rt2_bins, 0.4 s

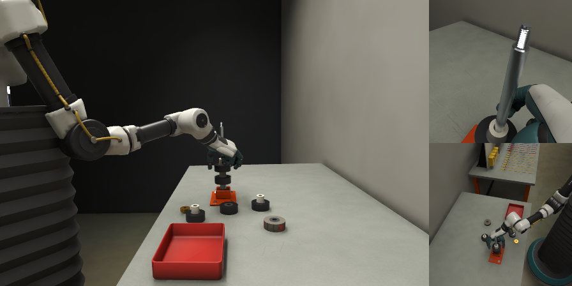R 585 -251 124, 28 37 -89, 79 -61 0, 74, tips 15 2 124, 24 91 125, 6 91 125, -10 40 63, -21 40 58. Base. Camera -146 -886 344, 73 67 -14, 67 -74 -3

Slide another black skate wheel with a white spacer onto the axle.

0 121 119 129 128 128 128 59 128 128 128 128 128 128 128 128 128 128 128 130 128 128 129 128 128 128
